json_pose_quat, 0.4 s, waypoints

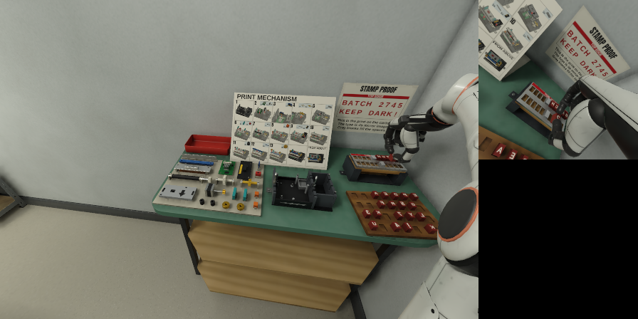R 709 -195 130, 1 -14 -99, 99 16 -1, 5, tips 24 48 155, 26 84 157, 9 63 89, -14 60 81, -31 60 73. Base. Camera 25 180 535, 77 22 -60, 28 -96 0
{"arm": {"position": [0.709, -0.195, 0.130], "rotation": [0.051, 0.646, 0.760, -0.049], "gripper": 0.005, "thumb": [0.024, 0.048, 0.155], "index": [0.026, 0.084, 0.157], "middle": [0.009, 0.063, 0.089], "ring": [-0.014, 0.060, 0.081], "little": [-0.031, 0.060, 0.073]}, "base": [0.000, 0.000, 0.000]}

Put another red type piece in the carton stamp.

{"arm": {"position": [0.762, -0.149, 0.107], "rotation": [0.055, 0.655, 0.752, -0.045], "gripper": 0.000, "thumb": [0.025, 0.052, 0.153], "index": [0.026, 0.079, 0.155], "ring": [-0.015, 0.060, 0.080], "little": [-0.030, 0.059, 0.073]}}
